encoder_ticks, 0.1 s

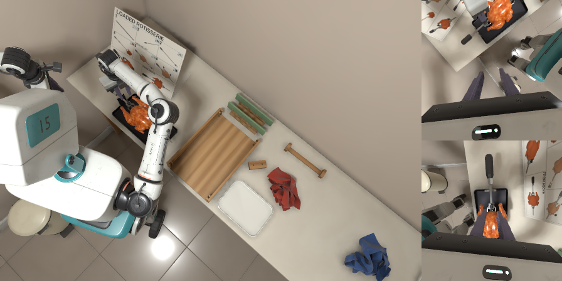R joints 114 -1 -106 70 -62 83 11, 471 55 195, 0 1 -100, 83 -56 0, 30. L joints 129 52 -82 119 -53 108 25, 311 206 348, 9 0 -100, -76 -64 -7, 46. Torso joints 395. Base. Camera 14 -418 1286, 33 3 -94, 32 -94 9
3340,2034,842,2849,1341,2992,2168,30,3519,2641,1113,3403,1443,3277,2329,46,395,0,0,2048

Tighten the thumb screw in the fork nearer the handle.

3354,2030,855,2832,1352,3018,2160,30,3519,2641,1113,3402,1443,3278,2328,46,395,0,0,2048
